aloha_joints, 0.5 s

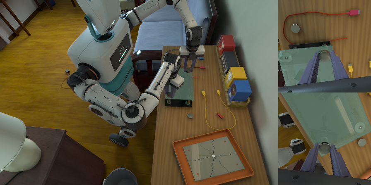R joints 90 18 -86 100 91 -94 -164, 410 -22 107, 1 0 -100, 92 -40 1, 31. L joints 115 38 -119 100 -73 75 162, 470 193 108, 0 0 -100, 96 29 0, 31. Torso joints 297. Base. Camera 524 -527 861, -31 50 -81, 92 37 -12
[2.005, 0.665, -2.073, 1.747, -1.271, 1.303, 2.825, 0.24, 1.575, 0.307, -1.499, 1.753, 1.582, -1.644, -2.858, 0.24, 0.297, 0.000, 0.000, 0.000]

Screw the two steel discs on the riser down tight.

[1.972, 0.684, -2.026, 1.753, -1.300, 1.331, 2.382, 0.00, 1.568, 0.305, -1.491, 1.751, 1.578, -1.653, -2.397, 0.01, 0.297, 0.000, 0.000, 0.000]
